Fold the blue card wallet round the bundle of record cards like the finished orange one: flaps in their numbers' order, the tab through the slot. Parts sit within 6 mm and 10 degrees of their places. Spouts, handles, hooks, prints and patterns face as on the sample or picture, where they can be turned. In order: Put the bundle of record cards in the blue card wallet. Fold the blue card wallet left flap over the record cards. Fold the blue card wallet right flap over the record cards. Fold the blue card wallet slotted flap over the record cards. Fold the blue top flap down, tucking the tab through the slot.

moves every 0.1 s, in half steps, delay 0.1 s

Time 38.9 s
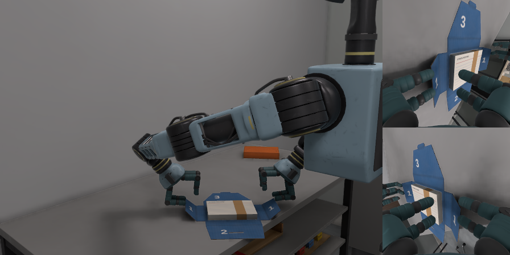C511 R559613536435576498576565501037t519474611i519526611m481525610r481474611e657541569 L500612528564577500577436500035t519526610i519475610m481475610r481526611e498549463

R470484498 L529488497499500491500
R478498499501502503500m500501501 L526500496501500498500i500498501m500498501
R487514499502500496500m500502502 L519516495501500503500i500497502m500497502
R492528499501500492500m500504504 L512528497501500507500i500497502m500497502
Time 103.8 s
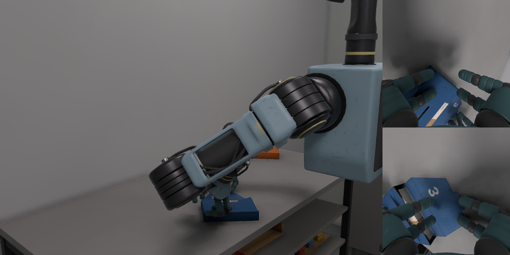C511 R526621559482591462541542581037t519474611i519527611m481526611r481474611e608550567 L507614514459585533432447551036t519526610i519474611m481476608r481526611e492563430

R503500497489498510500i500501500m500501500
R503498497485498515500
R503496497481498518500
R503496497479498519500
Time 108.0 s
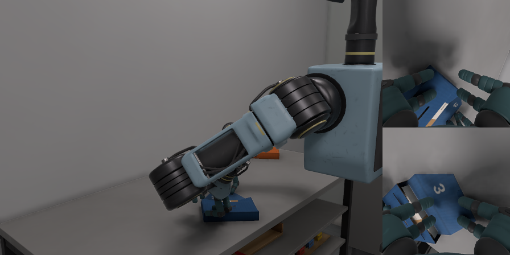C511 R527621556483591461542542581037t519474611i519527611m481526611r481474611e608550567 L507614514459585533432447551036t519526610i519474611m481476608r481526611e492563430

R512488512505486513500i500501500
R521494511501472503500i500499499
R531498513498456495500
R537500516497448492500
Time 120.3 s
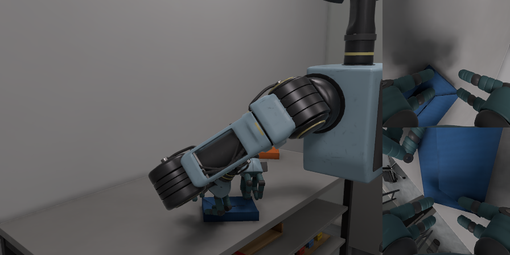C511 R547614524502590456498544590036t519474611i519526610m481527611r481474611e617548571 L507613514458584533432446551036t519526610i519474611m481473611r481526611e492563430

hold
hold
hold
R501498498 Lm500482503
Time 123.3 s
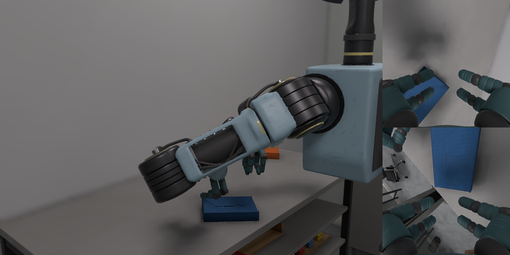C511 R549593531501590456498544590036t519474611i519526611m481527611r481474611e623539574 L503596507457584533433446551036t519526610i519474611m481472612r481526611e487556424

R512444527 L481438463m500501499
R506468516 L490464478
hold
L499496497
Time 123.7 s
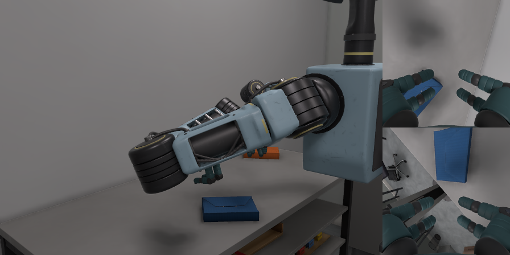C511 R552581537501590456498544590036t519474611i519526611m481527611r481474611e626534575 L499584500457584533433446551036t519526610i519474611m481473611r481526611e484549417

hold
hold
hold
hold
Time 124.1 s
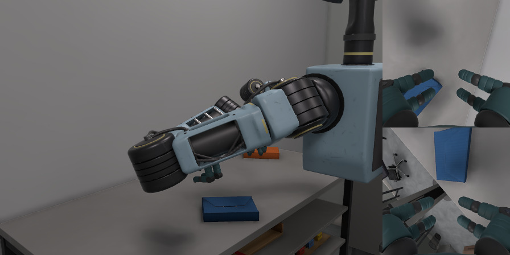C511 R551581537502590456498544590036t519474611i519526611m481527611r481474611e626534575 L499583500457584533433446551036t519526610i519474611m481474611r481526611e484549417

R503500499
hold
hold
R503500499
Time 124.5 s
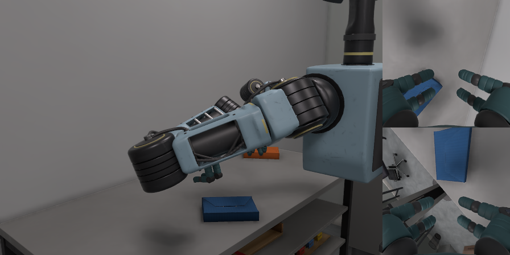C511 R552581537502590456498544590036t519474611i519526611m481527611r481474611e626534575 L499583500457584533433446551036t519526610i519474611m481474611r481526611e484549417

hold
hold
hold
hold
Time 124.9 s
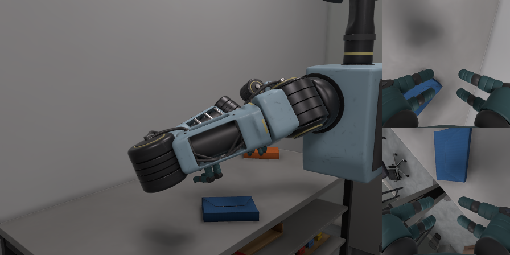C511 R552581537502590456498544590036t519474611i519526611m481527611r481474611e626534575 L499583500457584533433446551036t519526610i519474611m481474611r481526611e484549417

done
